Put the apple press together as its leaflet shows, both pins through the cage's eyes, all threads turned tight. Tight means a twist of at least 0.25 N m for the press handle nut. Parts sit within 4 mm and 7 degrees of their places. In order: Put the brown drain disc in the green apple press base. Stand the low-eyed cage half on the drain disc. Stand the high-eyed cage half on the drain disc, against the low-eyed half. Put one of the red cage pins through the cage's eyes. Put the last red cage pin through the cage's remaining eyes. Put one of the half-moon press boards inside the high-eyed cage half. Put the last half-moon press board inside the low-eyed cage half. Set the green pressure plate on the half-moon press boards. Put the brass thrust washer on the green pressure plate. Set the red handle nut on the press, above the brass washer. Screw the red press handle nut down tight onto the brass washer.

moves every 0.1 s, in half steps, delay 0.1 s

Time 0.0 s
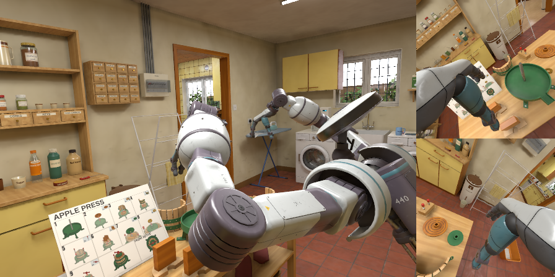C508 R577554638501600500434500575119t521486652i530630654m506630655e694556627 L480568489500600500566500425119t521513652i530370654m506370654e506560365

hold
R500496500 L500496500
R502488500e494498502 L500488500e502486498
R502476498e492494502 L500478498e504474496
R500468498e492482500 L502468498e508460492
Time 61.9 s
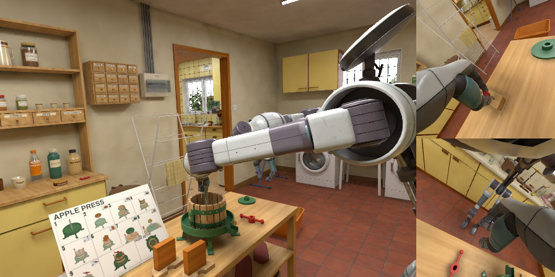C508 R565594560500600500575500434028t521534653i533582654m509582654e643530613 L489632607500600500520500402000t521457653i524426655m509446584e494547470

L500434500
L500444500m500499497
L500462500e494476498
L500480502
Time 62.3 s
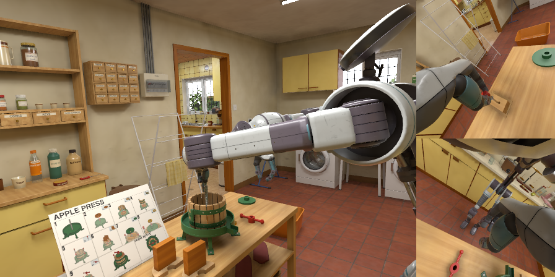C508 R565593560500600500575500434028t521534653i533582654m509582654e643529613 L489620606500600501520501402000t521457653i524426655m509446580e493542468

Lm500499499
hold
hold
hold
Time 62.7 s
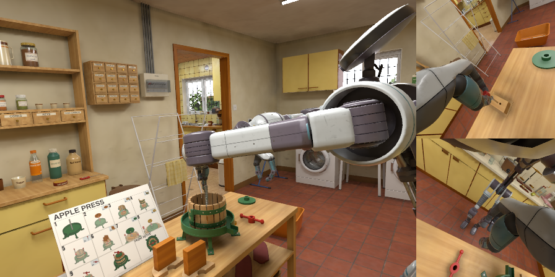C508 R565593560500600500575500434028t521534653i533582654m509582654e643530614 L489617607500600500520500402001t521457653i524426655m509444579e492540468

Rt500499501i500502501
Rt500489502i499514503m499491495
Rt500473503i495530503m498478473
Rt500462500i491538499m499475454
Rt501465496i493531495m502484454
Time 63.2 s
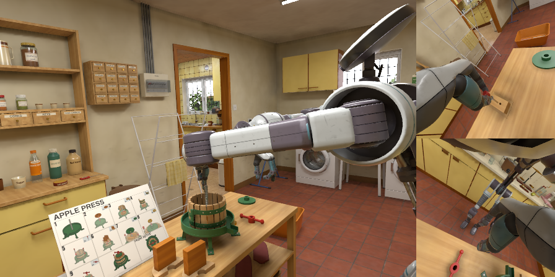C508 R565593560500600500575500434049t521515656i531605658m506564635e643530614 L489617607500600500520500402001t521457653i524426655m509444579e492540468

Rt501478496i493517495m501494471
hold
Ri497506498m500500494
Rm500501496
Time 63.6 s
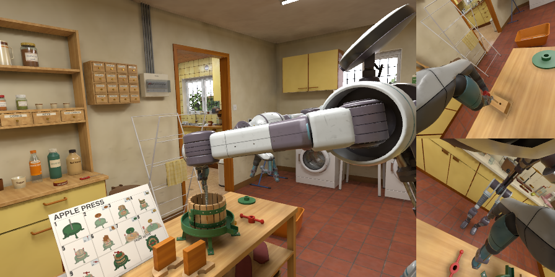C508 R565593560500600500575500434082t522487652i522626654m508553597e643530614 L489617607500600500520500402001t521457653i524426655m509444579e492540468

Rm500501497
L498488494500498498500t503487496
L497470486
L495442478500496500500
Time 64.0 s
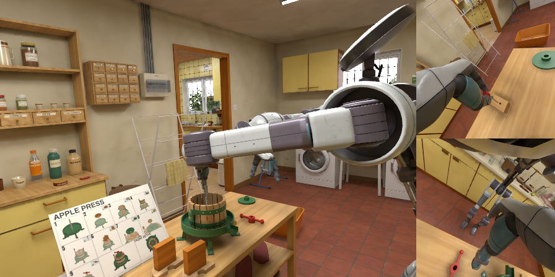C508 R565594560500600500575500434085t522486652i522629653m508554593e643530613 L488616606501600500521500402001t521457653i524426655m509444579e492539468

L496420468500494500500e484458463
L494402460500494500500e482448455
L492396456500492500500e485448451
L493398448498490498500e485452445
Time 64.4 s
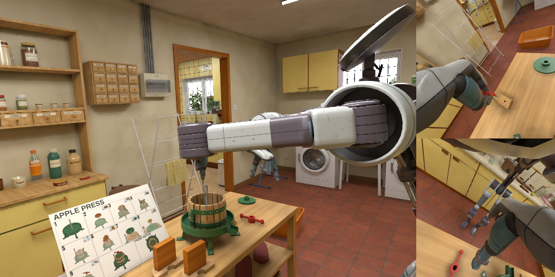C508 R565593560500600500575500434085t522486652i522630653m508554593e643530614 L487598599500600501525501403001t522457653i524426655m509444579e489531460

L491406437498490498500e486454435
L488422423498488498500e488462425
L485432409500484498500e491468411
L484452397500482498500e493478401
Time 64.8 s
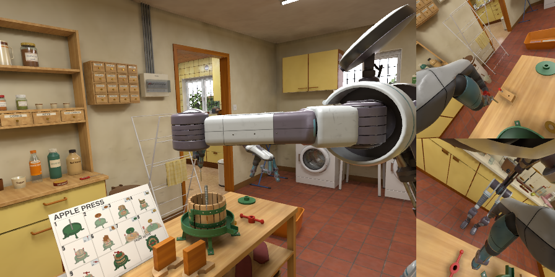C508 R565593560500600500575500434085t522486652i522630653m508554593e643530614 L485579584500600501533501406001t522457653i524426655m509444579e486522446

L482478387498482500500e498490396
L482490385498482500500e504496396
L482494385498480498500e508496392
L482502385498480498500e512500392
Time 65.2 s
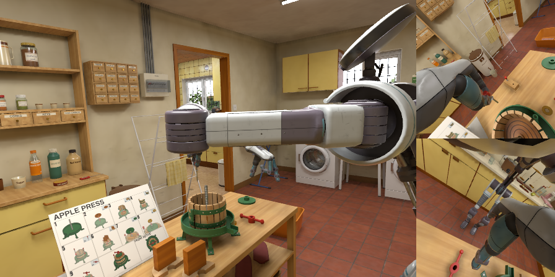C508 R564593560500600500575500434085t522486652i522630653m508554593e643529613 L481574561500600502546501411001t522457653i524426655m509444579e485519423

L482506385498480498500e518504393
L482512387500480498500e524506395
L482528389500482500500e530508397
L486546397498484500500
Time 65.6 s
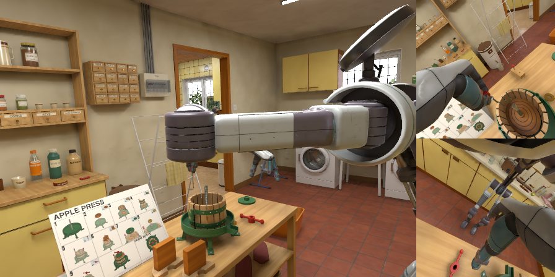C508 R565593560500600500575500434085t522486652i522630653m508554593e643529614 L478576536501600503559502419001t522457653i524426655m509444579e489519400

L487546413498484500500
L492552435498488498500
L494542464
L497526486
